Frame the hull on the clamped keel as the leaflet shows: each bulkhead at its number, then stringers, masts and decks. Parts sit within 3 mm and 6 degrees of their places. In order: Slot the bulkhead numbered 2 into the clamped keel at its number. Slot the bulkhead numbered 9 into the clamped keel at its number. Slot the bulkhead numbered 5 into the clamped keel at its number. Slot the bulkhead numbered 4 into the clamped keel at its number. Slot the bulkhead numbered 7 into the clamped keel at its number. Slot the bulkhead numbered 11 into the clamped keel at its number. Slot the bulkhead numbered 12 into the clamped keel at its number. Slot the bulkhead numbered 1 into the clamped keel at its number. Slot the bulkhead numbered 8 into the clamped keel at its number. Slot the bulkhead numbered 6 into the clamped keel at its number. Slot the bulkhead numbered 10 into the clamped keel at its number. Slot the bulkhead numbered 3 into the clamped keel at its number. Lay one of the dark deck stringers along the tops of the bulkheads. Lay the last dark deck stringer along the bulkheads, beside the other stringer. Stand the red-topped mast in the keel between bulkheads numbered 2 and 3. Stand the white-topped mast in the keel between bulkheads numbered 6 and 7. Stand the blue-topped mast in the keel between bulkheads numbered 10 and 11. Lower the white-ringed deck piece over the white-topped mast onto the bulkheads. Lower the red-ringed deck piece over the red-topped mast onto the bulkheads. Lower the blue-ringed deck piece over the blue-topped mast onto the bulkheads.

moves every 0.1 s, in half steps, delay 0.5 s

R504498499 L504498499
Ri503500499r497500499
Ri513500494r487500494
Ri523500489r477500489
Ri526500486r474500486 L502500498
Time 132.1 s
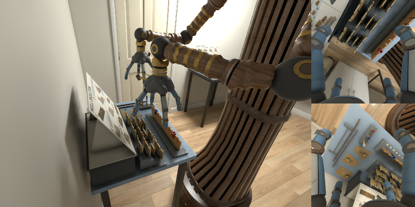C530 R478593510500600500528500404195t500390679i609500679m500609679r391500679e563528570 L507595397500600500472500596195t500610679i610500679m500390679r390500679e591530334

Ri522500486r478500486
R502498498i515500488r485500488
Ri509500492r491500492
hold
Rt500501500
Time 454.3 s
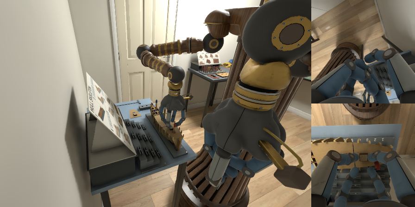C530 R526624420500600500461500408038t500471679i529500679m500529679r471500679e484548516 L542574300501600500427501431006t500518669i475500613m499493677r515500651e642520277

R422454552
R423466562
R425480570e526482571
R426494576e530488570
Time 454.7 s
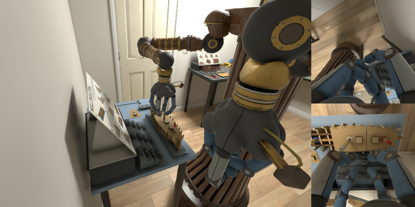C530 R510610427500600499461500408038t500471679i529500679m500529679r471500679e485537529 L542574300501600500427500431005t500517666i475500613m499493677r515500651e642520277

R430504579e534502571
R435516580500498500500e533508563 Lt500501501
R444534578e534516559
R454550575e533526549
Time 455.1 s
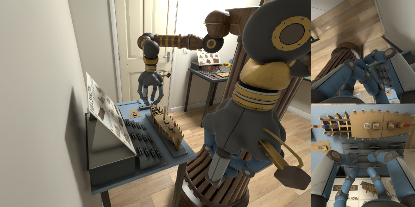C530 R493602440501600499462499407038t500471679i529500679m500529679r471500679e490532545 L542574300501600500427500431003t500516665i475500613m499493677r515500651e642520277

R465566569 Lt500501501
R476580563
R482584560 Lt500501502
R483584558e529538528
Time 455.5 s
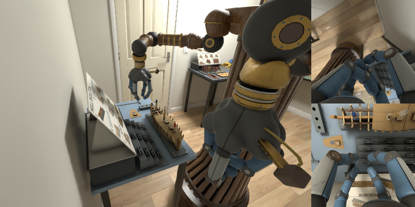C530 R479606457502600499463499407038t500471679i529500679m500529679r471500679e499534560 L542574300501600500427501431004t500516666i475500613m499493677r515500651e642521277

R483586558e529536526 Lt500501502
R483584556500498502500e526536520 Lt500501502
R485582553 Lt500501502
R489572540 Lt500500501
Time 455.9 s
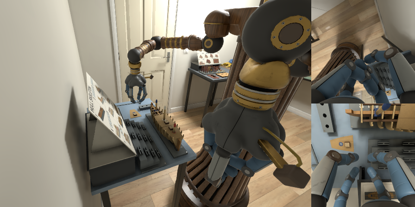C530 R472623471501600499463499407038t500471679i529500679m500529679r471500679e507543570 L542574300501600500427500431005t500517667i475500613m499493677r515500651e642520277

R496556523 Lt500499498
R499536508 Lt500500499
R500514502 Lt500500499
Lt500500498
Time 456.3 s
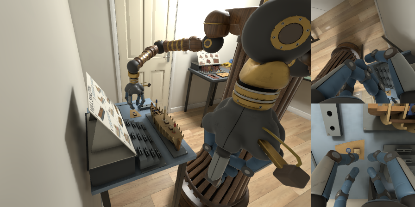C530 R468642483501600499464500407038t500471679i529500679m500529679r471500679e513551575 L542574300501600500427500431006t500519670i475500613m499493677r515500651e642520277

hold
Lt500499498
Lt500498498
Lt500498498
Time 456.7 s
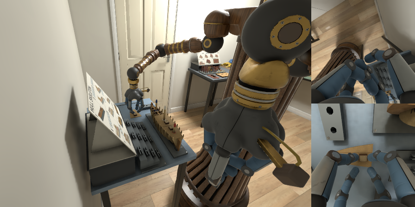C530 R467651486501600499464499407038t500471679i529500679m500529679r471500679e515556576 L542574300501600500427500431006t500518669i475500613m499493677r515500651e642520277

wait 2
R504514499502500502500
R504530499
R504528499
R502518502e494506491 Lt500501501
R502508502
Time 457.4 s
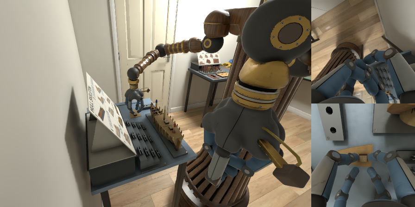C530 R467650486501600499464500407038t500471679i529500679m500529679r471500679e515556576 L542574300501600500427500431003t500516665i475500613m499493677r515500651e642520277

Lt500501501
Lt500501501
hold
Rt500504500i497500500m500496500r503500500 Lt500500502
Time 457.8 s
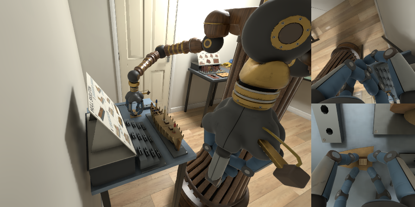C530 R467656486500600500464500407038t500471679i529500679m500529679r471500679e515558575 L542574300501600500427500431003t500515665i475500613m499493677r515500651e642520277

Rt500506500i495500500m500494500r505500500 Lt500500502
Rt500506500i495500500m500494500r505500500 Lt500501502
Rt500506500i494500500m500494500r505500500 Lt500501502
Rt500501499i494500500m500498499r506500500 Lt500502502
Ri494500500r500500499 Lt500500501
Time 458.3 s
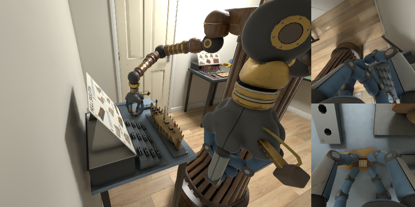C530 R468656486500600500464500407038t500471679i529500679m500529679r471500679e515558575 L542574300501600500427500431005t500517666i475500613m499493677r515500651e642520277

Rt500507496i493500496m500490495r508500496 Lt500499498
Rt500508497i492500495m500489496r509500495 Lt500500498
hold
Rm499494497 Lt500500498
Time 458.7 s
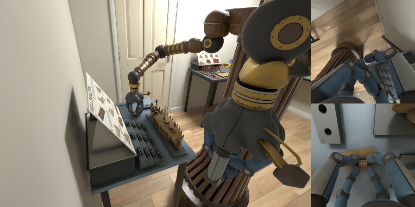C530 R467656486500600500464500407028t500476680i524500680m500525680r475500680e515558575 L542574300501600500427500431006t500518669i475500613m499493677r515500651e642520277

R502504502t500504498i494500496m499493496r507501496 Lt500498498
Rt500505498i493500496m499492496r509501496 Lt500498498
Rt500505497i492500495m499490495r510501495 Lt500498498
R502500502t500506497i491500495r511501495
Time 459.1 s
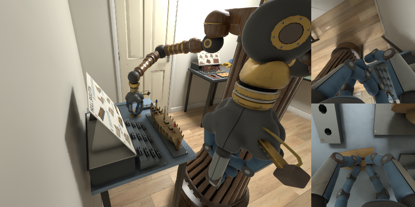C530 R467656486500600500464500407017t500482677i519500678m501519678r479499678e515558575 L542574300501600500427500431006t500518668i475500613m499493677r515500651e642520277

R502482500t500507497i490500495m499488494r512500494
R505458493t500508496i489500494m499487493r513501493
R518438473t500509495i487500493m499486492r514501492
R534430448i486500492m499485491r515501491
R543430432t500510494i485500491m499484490r517501490e462474466 Lt500501501
R546432427e459474460
R555430432e463478460
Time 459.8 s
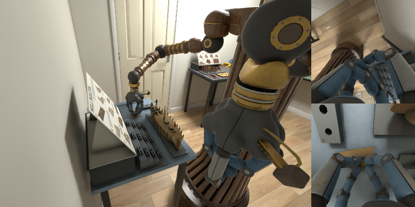C530 R468653486500600500464500407017t500482678i519500677m501519678r479499678e515556575 L542574300501600500427500431003t500515665i475500613m499493677r515500651e642520277

R561430439e465476461 Lt500500501
R568428448 Lt500500501
R573428455 Lt500501501
R577428465 Lt500501502
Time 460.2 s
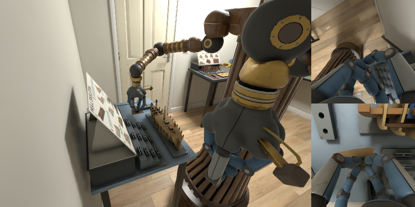C530 R475639474499600500464500407017t500482678i519500677m501519678r479499678e508550570 L542574300501600500427500431004t500516665i475500613m499493677r515500651e642520277

R579430478500498498500
R580442507e496468501 Lt500501502
R576458532e513474526 Lt500501502
R553488536e519498527 Lt500501502
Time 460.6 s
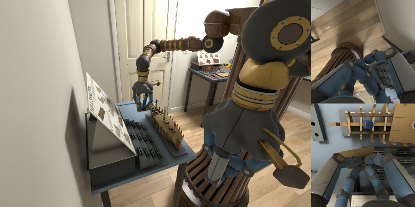C530 R488623460499600500464500407017t500482678i519500677m501519678r479499678e502545563 L542574300501600500427501431004t500516667i475500613m499493677r515500651e642520277

R529514526 Lt500500501
R510516512 Lt500499498
Lt500501499
Lt500501499
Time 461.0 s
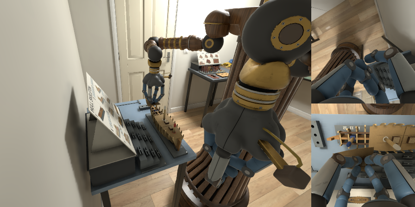C530 R505609458499600500465500407017t500482678i519500677m501519678r479499678e501539563 L542574300501600500427501431006t500518669i475500613m499493677r515500651e642520277

Lt500500498
R502500502
R502504502 Lt500498498
R502510502500498500500 Lt500498497
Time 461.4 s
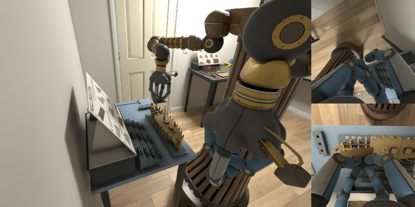C530 R511610462500600500464500407017t500482678i519500677m501519678r479499678e503540566 L542574300501600500427500431006t500518669i475500613m499493677r515500651e642520277

R502512502
R500510502
R500510502
R502508502500500502500
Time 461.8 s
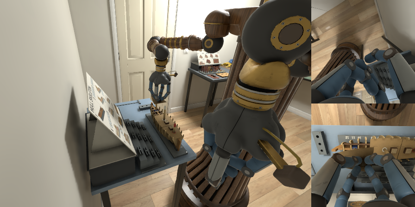C530 R511610462500600500464500407017t500482678i519500677m501519678r479499678e503541566 L542574300501600500427500431006t500518667i475500613m499493677r515500651e642520277

hold
Lt500500501
hold
hold
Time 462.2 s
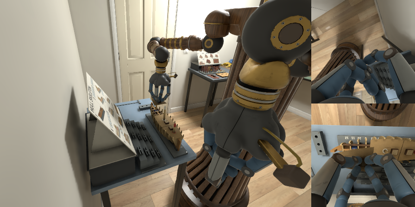C530 R511613462500600500465500406017t500482678i519500677m501519678r479499678e503542566 L542574300501600500427500431004t500516664i475500613m499493677r515500651e642520277

R501514504 Lt500500501
R501530504 Lt500501501
R501542504 Lt500501502
R500546502
R500546502 Lt500501502
